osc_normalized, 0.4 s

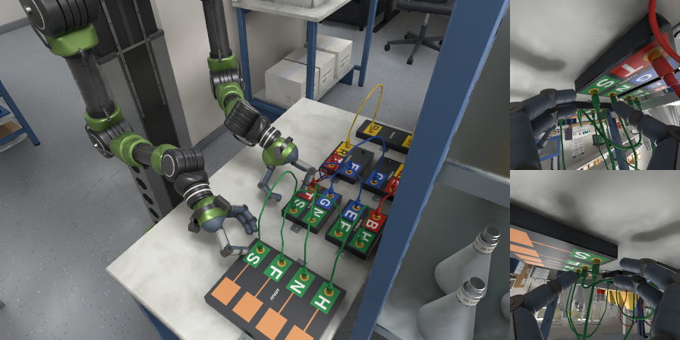R 566 -247 48, 70 23 -68, -47 86 -20, 50, tips 0 -32 130, 12 40 133, -12 31 131. L 568 -86 48, 56 -41 -72, 76 60 25, 47, tips 0 32 129, 12 -32 130, -12 -31 131. Base. Camera 878 -567 689, -48 55 -69, 79 61 -7

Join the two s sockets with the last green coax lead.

[-0.391, -0.064, 0.307, 0.001, 0.007, -0.341, 0.26, 0.000, 0.000, 0.000, 0.000, -0.050, -0.015, 0.000, 0.000, 0.000, -0.364, 0.131, 0.315, 0.000, 0.000, 0.000, 0.26, 0.000, 0.000, 0.000, 0.000, 0.000, 0.000, 0.000, 0.000, 0.000, 0.000, 0.000, 0.000]
